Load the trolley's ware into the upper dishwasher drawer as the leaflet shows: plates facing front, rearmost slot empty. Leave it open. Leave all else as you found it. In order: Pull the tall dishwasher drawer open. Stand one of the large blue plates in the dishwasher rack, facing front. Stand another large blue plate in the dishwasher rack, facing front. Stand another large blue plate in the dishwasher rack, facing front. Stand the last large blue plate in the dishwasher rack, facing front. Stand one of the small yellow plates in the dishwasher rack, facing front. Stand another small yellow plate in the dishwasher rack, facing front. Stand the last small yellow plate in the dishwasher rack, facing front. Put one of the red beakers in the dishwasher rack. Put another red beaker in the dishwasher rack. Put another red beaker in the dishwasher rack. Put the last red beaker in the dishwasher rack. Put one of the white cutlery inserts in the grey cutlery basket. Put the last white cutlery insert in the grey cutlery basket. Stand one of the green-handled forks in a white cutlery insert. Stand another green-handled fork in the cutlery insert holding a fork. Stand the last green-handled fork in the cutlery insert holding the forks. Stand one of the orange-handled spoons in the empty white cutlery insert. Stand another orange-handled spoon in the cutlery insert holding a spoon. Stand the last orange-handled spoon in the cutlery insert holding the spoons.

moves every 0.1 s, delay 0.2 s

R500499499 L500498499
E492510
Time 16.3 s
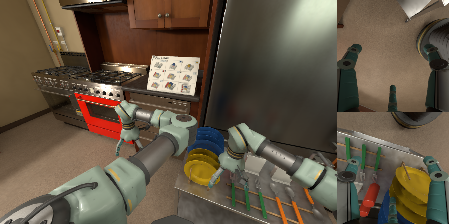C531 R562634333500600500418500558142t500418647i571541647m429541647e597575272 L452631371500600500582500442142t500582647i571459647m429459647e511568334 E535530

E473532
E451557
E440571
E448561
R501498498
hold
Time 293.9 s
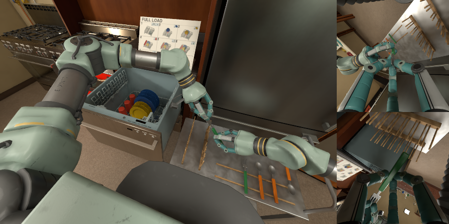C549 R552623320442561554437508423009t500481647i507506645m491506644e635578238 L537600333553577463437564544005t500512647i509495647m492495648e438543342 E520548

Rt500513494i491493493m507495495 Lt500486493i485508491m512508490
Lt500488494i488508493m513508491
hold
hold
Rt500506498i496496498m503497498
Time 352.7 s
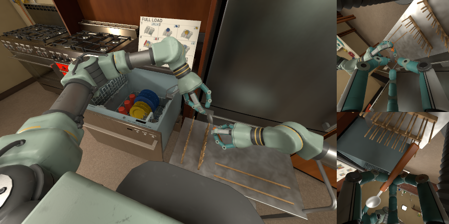C549 R549620323437564544443500418009t500480631i505505632m491505631e634573247 L532592337552577463438564544026t500521647i518490646m482489646e434557341 E520548

R499500499500497499500 L503504496
R499501499499495497500 L507510493e507503501
R499501499499495497500 L510514491e509507501
L510514492
R499500499500499500500 L509512492
L507511493
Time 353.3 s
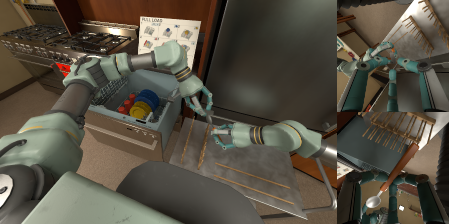C549 R549621323437566541446501416009t500480631i505505632m491505631e633572248 L534595335552577463438564544026t500521647i518490646m482489646e435557342 E520548

L504506495
hold
L500499499
Lt500496500i496502500m503502500
Lt500495500
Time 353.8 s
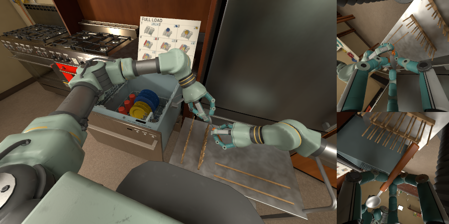C549 R549621323437566540447501415009t500480631i505505632m491505631e633572248 L537599333552577463438564544026t500521647i518490646m482489646e437560342 E520548

L499499499t500495500i496502500m504502500
Lt500495500i496502500m504503500
Lt500495500i496502500
Lt500495500i496502500m504503500
Lt500495500i495502500m504502500
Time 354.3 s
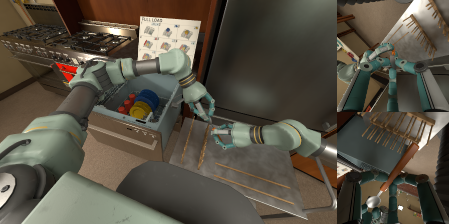C549 R549621323437566540447501415009t500480631i505505632m491505631e633572248 L537600333552577463438564544015t500514647i514492647m486492646e437560342 E520548

Lt500495500i495503500m504502500
Lt500499499i499501499m501501499
Lt500495497i495504496m505504496
Lt500491495i490507493m510507494
Lt500489494i488509492m512508493
Lt500489494i491508494m509507494
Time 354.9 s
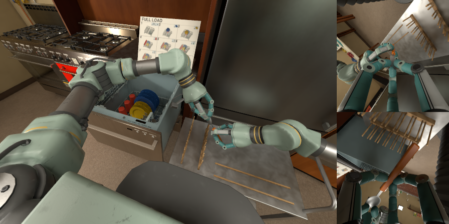C549 R549621323437566540447501415009t500480631i505505632m491505631e633572248 L537600333552577463438564544007t500511647i509494646m490494646e437560342 E520548

Lt500488494m508507495
hold
Lt500489495i490507494m509507494
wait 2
Rt500504498i498496498m500499500
Rt500501500i499500500m501500500
Rt500498500i501501500m499501500
Rt500497500i503501500m497501500
Rt500496499i504501499m496502499
Rt500493501i511504499m491505500
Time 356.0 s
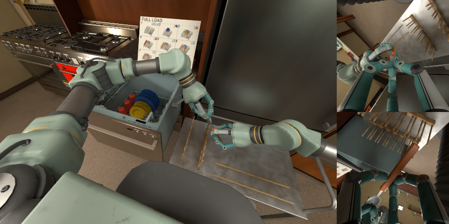C549 R549621323437566540447501415011t500479631i506506633m491506632e633572248 L537600333552577463437564544002t500510647i506494645m493494645e437560342 E520548

Rt500495501i513506500m492505501
Rt500499501i510504500
R502495496t500502501i507503501m495503501 L494497503
R508489492t500503501 L484495511501501500500
R516485485t500502500 L475491519503505501500
